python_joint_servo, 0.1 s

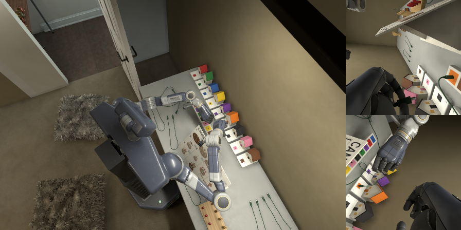R joints 67 78 -73 121 60 -66 -21, 497 -216 353, 56 -32 -76, 50 87 -1, 12, tips 17 28 106, 17 66 108, 6 44 74, -10 40 66, -21 39 60. L joints 16 47 -52 72 83 -63 -108, 554 -77 206, 53 -45 -71, 53 84 -13, 1, tips 17 -35 106, 19 -56 108, 6 -45 63, -10 -43 56, -22 -42 51. Torso joints 619. Base. Camera -48 -436 1607, 26 36 -89, 77 -64 -3
right.servo_j([1.167, 1.354, -1.269, 2.119, 1.050, -1.160, -0.374])
right.gripper.move(0.012)
right.move_thumb(0.017, 0.028, 0.106)
right.move_index(0.017, 0.066, 0.108)
right.move_middle(0.006, 0.044, 0.074)
right.move_ring(-0.010, 0.040, 0.066)
right.move_little(-0.021, 0.039, 0.060)
left.servo_j([0.271, 0.818, -0.903, 1.253, 1.455, -1.094, -1.883])
left.gripper.move(0.001)
left.move_thumb(0.017, -0.035, 0.106)
left.move_index(0.019, -0.056, 0.108)
left.move_middle(0.006, -0.045, 0.063)
left.move_ring(-0.010, -0.043, 0.056)
left.move_little(-0.022, -0.042, 0.051)
torso.move(0.619)
base.move(0.000, 0.000, 0.000)

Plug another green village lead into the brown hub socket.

right.servo_j([1.168, 1.353, -1.270, 2.119, 1.049, -1.159, -0.375])
left.servo_j([0.216, 0.717, -0.918, 1.182, 1.456, -0.970, -2.173])
left.gripper.move(0.000)
left.move_thumb(0.018, -0.046, 0.100)
left.move_index(0.021, -0.046, 0.102)
left.move_middle(0.006, -0.045, 0.064)
left.move_ring(-0.011, -0.043, 0.055)
left.move_little(-0.021, -0.041, 0.051)
